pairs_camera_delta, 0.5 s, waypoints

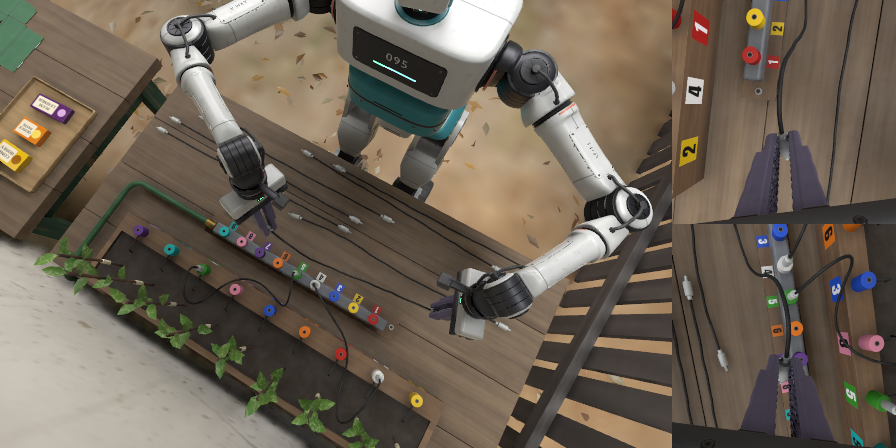R -159 7 874, 3 48 88, -74 61 -30, 11. L 233 202 865, -21 32 92, 25 -90 37, 11. Base. Camera 1040, -2 -24 -97

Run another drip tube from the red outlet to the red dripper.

R: position x=+72 y=+97 z=-70 rotation rx=-24.1 ry=+21.1 rz=+7.1 grip=-11 | L: position x=-44 y=-1 z=-25 rotation rx=+5.5 ry=-31.8 rz=-2.6 grip=-11 | base forward=+0 left=+0 turn_left=+0.0
